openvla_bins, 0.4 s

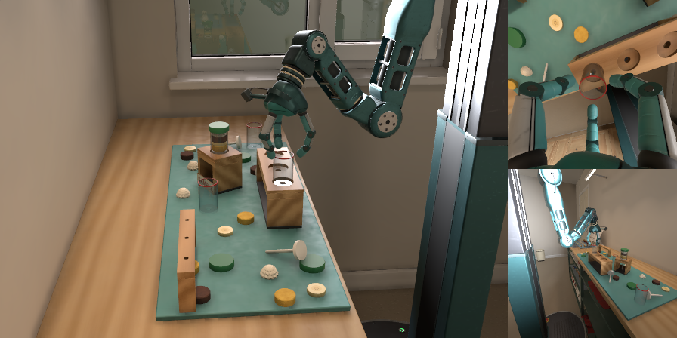R 69 -47 1360, -2 92 40, 72 -26 64, 61, tips 0 -39 152, 33 19 152, -34 19 152. Base. Camera 703, 0 -92 -40

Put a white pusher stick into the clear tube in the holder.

123 131 105 144 63 105 105 128 128 128 128 128 128 128 128 128 128 128 128
